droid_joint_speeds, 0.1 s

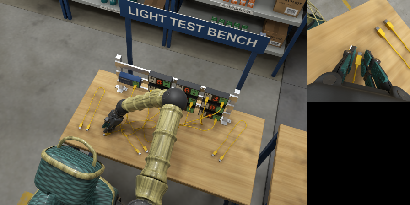R joints 99 12 37 89 -24 -28 87, 692 73 856, -21 46 -86, 90 43 1, 25. Torso joints 821. Base. Camera -191 -264 2591, 54 4 -84, 11 -99 3

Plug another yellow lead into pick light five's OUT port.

[0.00, 0.00, 0.00, 0.00, 0.00, 0.00, 0.00, 0.87, 0.000, 0.000, 0.000, 0.00]
